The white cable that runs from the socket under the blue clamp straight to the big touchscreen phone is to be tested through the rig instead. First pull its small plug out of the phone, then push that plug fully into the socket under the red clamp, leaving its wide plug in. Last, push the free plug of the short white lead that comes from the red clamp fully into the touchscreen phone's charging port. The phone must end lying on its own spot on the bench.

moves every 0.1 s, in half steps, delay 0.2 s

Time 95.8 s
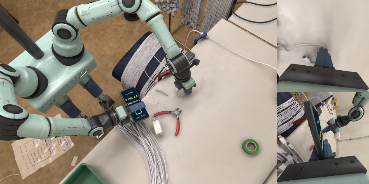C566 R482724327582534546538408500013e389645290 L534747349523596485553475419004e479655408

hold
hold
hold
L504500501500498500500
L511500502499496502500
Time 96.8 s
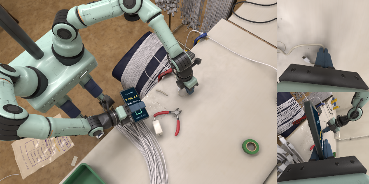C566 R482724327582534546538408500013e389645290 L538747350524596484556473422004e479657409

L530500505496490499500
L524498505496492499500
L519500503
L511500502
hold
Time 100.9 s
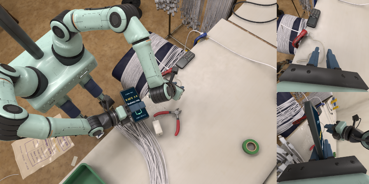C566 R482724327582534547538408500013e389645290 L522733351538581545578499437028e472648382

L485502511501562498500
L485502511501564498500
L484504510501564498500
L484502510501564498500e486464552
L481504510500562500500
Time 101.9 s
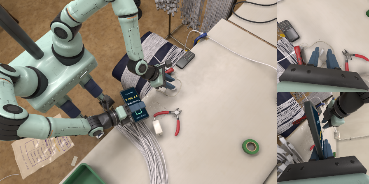C566 R482724327582534547538408500013e389645290 L515735355562579496495499400028e466630403

L493502502500516500500
L497500500
hold
hold
L506510500500500500496
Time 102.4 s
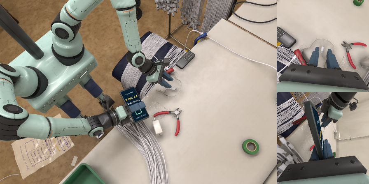C566 R482724327582534547538408500013e389645290 L513735356560579483473500404028e464628407

L511522496500502500500
L518538495499504502500
L522544493
L521544494500504500500
L518538495500502500500
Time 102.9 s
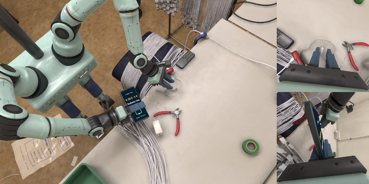C566 R482724327582534546538408500013e389645290 L515739355559579482471500404024e466631407

L515530495
L512524495
L511518496
L508514497
hold
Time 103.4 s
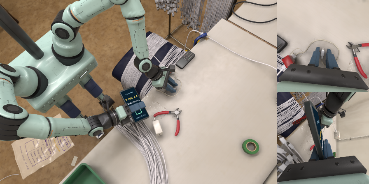C566 R482724327582534546538408500013e389645290 L518747354559579481470500405024e471638406

hold
hold
L500498500
L499494502
L499492502
hold
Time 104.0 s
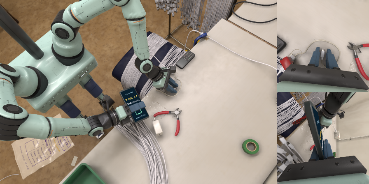C566 R482724327582534547538408500013e389645290 L519747354559579482470500405024e472639405

hold
hold
L500500500500500500497
L500500500500500500496
hold
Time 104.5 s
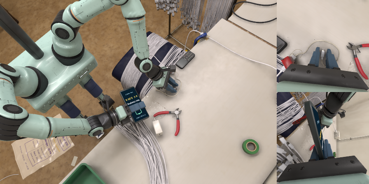C566 R482724327582534546538408500013e389645290 L519747354559579481470500405023e471638406

L500500500500500500497
hold
L500500500500500500497
hold
L500500500500500500497
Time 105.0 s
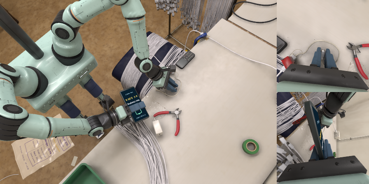C566 R482724327582534546538408500013e389645290 L519747354559579481470500405014e471638406

hold
L500500500500500500497
hold
hold
hold
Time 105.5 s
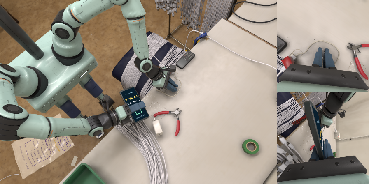C566 R482724327582534547538408500013e389645290 L519747354559579481470500405010e471638406

hold
L500502500
L500506500
L500510500
L500510500
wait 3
L500506500500500500495
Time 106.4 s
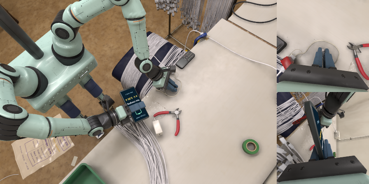C566 R482724327582534546538407500013e389645290 L519747354559579481470500405011e472639406

hold
hold
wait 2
L500502500500500500509
L500500500500500500510
L500498500500500500506
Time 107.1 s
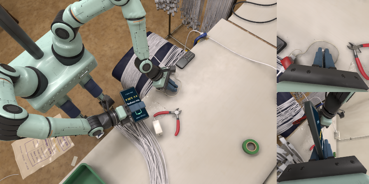C566 R482724327582534547538407500013e389645290 L519747354559579481470500405010e472639406

L500498500
hold
hold
hold
hold
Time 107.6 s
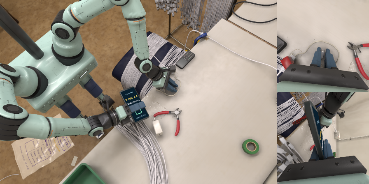C566 R482724327582534546538408500013e389645290 L519747354559579481470500405017e472639406

hold
L496498502
L493496502
hold
hold
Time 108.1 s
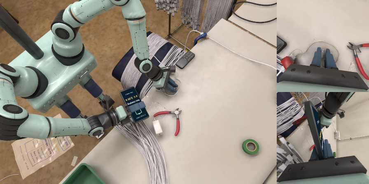C566 R482724327582534546538408500013e389645290 L519747354559579481470500405017e472639406

hold
L500500500500500500497
L500500500500500500496
hold
L500500500500500500497
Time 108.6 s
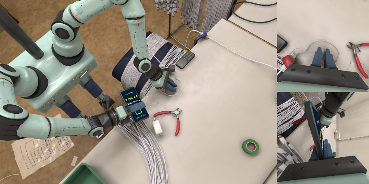C566 R482724327582534546538408500013e389645290 L518747355559579481470500405013e471639406

hold
hold
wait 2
L499504502500500500496
L500508500500500500509
L500510500
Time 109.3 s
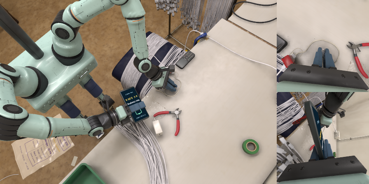C566 R482724327582534546538408500013e389645290 L518747355559579481470500405011e471639406

L500510500
L500510500
hold
L500510500500500503500
hold
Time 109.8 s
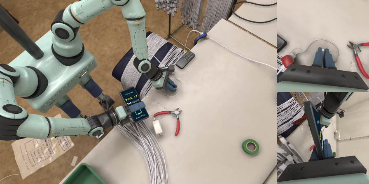C566 R482724327582534546538407500013e389645290 L518747355560578481470500405011e472639406

hold
L500508500499500502490
L500506500
hold
hold
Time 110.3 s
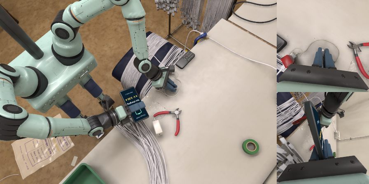C566 R482724327582534547538408500013e389645290 L518747355559578481470499405010e472639406

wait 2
L500500500
L500494500
L499480502
L497462503
L496444507
R502500501 L494434510502504501500
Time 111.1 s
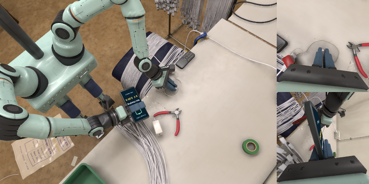C566 R482724327582534547538408500013e389645290 L518746355559579481470499405010e471638406

R509502505 L493432517499510504500
R519504511 L487438524498518509500
R538508523 L482450532495530514500
R557512532 L476462537491540519500
R575516542 L470474546490550523500
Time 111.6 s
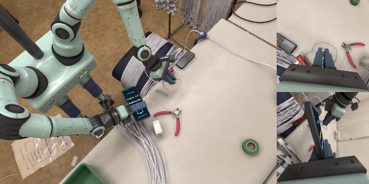C566 R484724328582534547538407500013e390646290 L516732358555580476463497407010e462626410

R588518548e557550532 L468480549488554526500
R594520553 L465482552489558528500
R599520554 L464482551489558528500
R599520554 L466484545490554526500
R597520553 L473486537490546523500
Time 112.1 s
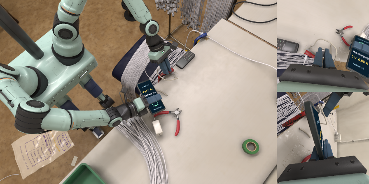C566 R502728338582534547538408500013e401655296 L509726368526585454433481428010e454619420

R588518548 L482490524493536517500
R575516542500502500500 L491494511495526512500
R556510530 L496500499496514507500
R537508519 L500502494499506504500
R520504507 L502502494
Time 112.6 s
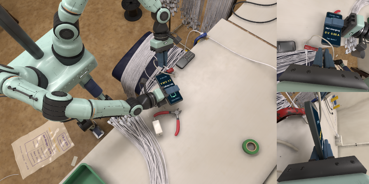C566 R522733349582534547538408500013e413668309 L505723374498584445418467452010e455621423

R507502504
hold
hold
hold
L498500490
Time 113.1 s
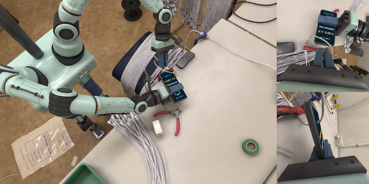C566 R525733351582534546538408500013e416672314 L505724373496584445418466454010e457622422

L497500482501502498500
L499500477
L503502481
L506502487
L505502491
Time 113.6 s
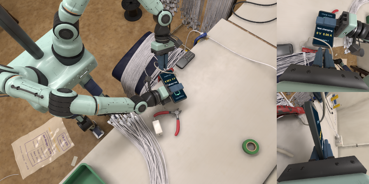C566 R525733351582534546538408500013e416672314 L505724371497584446417467454010e457622422

L504502495
L504502498
L507502501
R499498504 L509502502
L509502502
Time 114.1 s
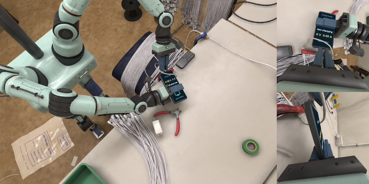C566 R525734351582534546538408500013e416672314 L506724369496584446417467454010e458623421

L507504501
L507504501
L507504501
hold
hold
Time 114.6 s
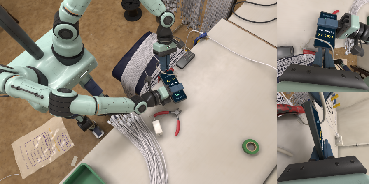C566 R525734351582534546538408500013e416672314 L507725370496584446417467455010e459624421

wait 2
L498500499
L497498500
L496498499
hold
L497500495
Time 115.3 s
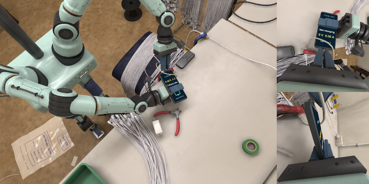C566 R525733351582534546538408500013e416672314 L507725371496584446418467454010e458623421

L497500492
L495498490
L494496492
L494496492
L494498492
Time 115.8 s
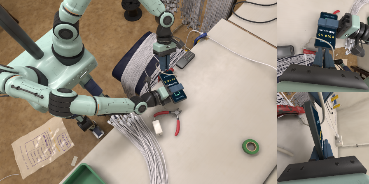C566 R525733351582534547538408500013e416672313 L507725370497584446418467454010e458623421

L492498491
L492498491
L494498492
L495498493
hold
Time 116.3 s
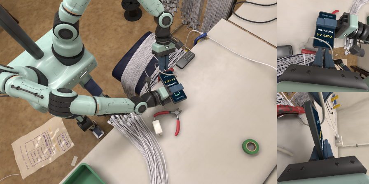C566 R525733351582534547538408500013e416672313 L506724369497584446418467454010e457622421

L497498495
hold
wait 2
L501500498
L502502501
hold
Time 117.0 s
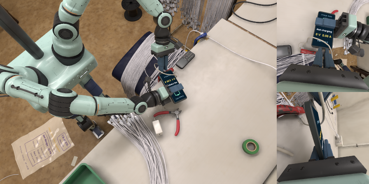C566 R525733351582534547538408500013e416672313 L505724369497584446418467454010e457622421

L502502501
L503502500
L505502497
L507504498
L508504499
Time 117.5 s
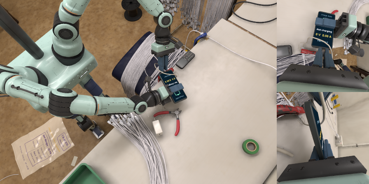C566 R525734351582534546538408500013e416672314 L505724369496584446418467454010e457622421

L509504502
L509502502
L507502501
L507504501
L507504501
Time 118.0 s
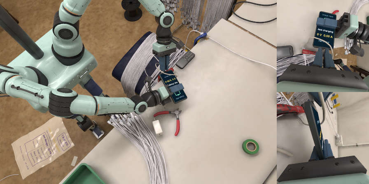C566 R525734351582534546538408500013e416672314 L507724370496584446417467455010e458623421

L507502501
hold
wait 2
L500502500
L497502500
L496502499
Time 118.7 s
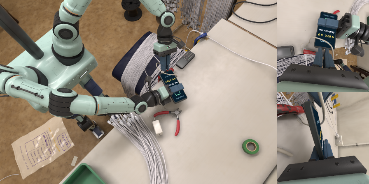C566 R525733351582534546538408500013e416672314 L507725370496584446417467454010e459624421

L495500496
L495500493
L494500492
L492498493
L492498493
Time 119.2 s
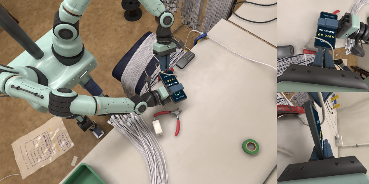C566 R525733351582534546538407500013e416672314 L507725370497584446418467454010e458623421

L492498493
L494498492
L494498492
L494498492
hold
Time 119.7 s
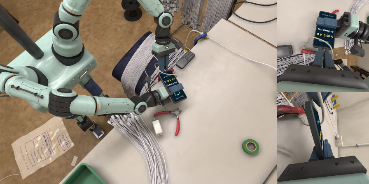C566 R525733351582534547538408500013e416672313 L505725370497584446418467454010e458623421

L497498495
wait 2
L498500499
L500500500
L502502501
L504502498
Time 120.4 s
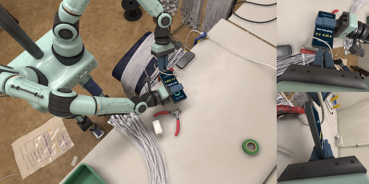C566 R525733351582534547538408500013e416672313 L505724369497584446418467454010e457622421

L506504500
L507504501
L509504502
L509504502
L507504501
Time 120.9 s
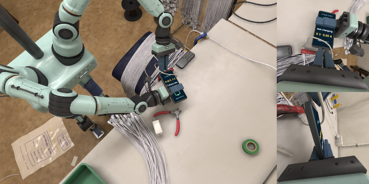C566 R525733351582534546538408500013e416672314 L506725369496584446417467454010e458623421

L507504501
L509502502
L509502502
L506502502
hold
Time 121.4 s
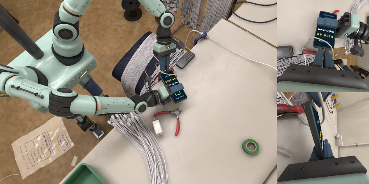C566 R526734351582534545538408500013e416672314 L507725370496584445417466455010e459624421

hold
L503500500503500500500
L503500497504500501500
L501498493506502502500
L501498490506502502500
L502500486
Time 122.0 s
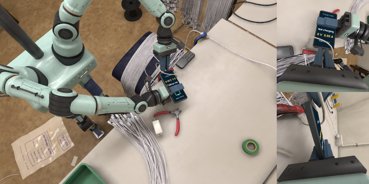C566 R526734351582534545538408500013e416672314 L507725370495584447418466455010e459624420

L506502481
L510504477
L512504474497502497500
L512504471
L512504471
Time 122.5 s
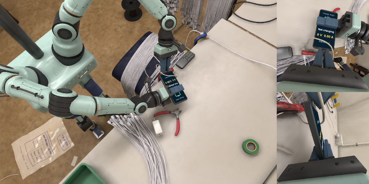C566 R526734349583534545538408500013e416672313 L507725368492586450418466455010e460624418

L512502474494500498500
L510502477
L510502479
hold
hold
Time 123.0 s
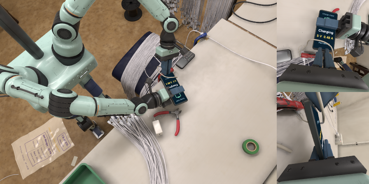C566 R526734348583534544538408501013e415672313 L508726366491586449417465456010e462626417

hold
L505500488
L501498496498496496500
L497496503
L495496509500496497500
L494496513
L494496513500498500500
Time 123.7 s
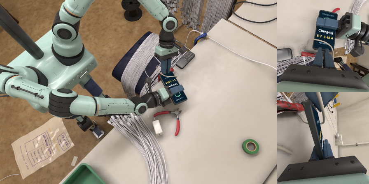C566 R525734350582534545538408500013e415672313 L507725367492586450417466455010e461625418

L494498510
L498498506502500501500
hold
hold
hold
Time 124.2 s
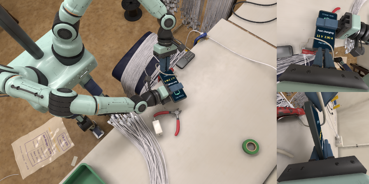C566 R525733352582534547538408500013e416672314 L506725369493586450418467454010e459624419

L500500500
L500500497500500500512
hold
L500500497
hold
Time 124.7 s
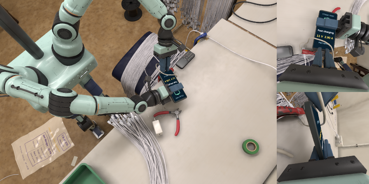C566 R525733351582534546538408500013e416672314 L507725369493586450418467454022e459624418

hold
hold
L502494501
L506488502
L511474502498498499500
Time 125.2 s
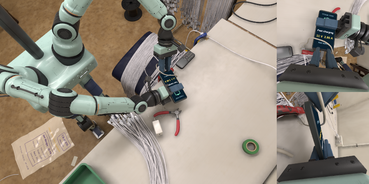C566 R525733351582534546538408500013e416672314 L507725368493586450418467454022e459624418

L516466500494498498500
L521456494487494494500
L523454489481492489500
L523458486481492489500
L519468490484494491500
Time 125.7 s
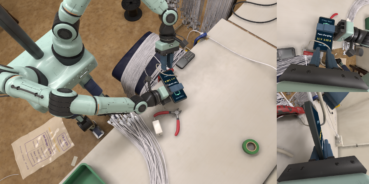C566 R525733351582534546538408500013e416672314 L510718368496584446418466454022e458622419

L511482494
hold
L501498498498500499500
hold
hold
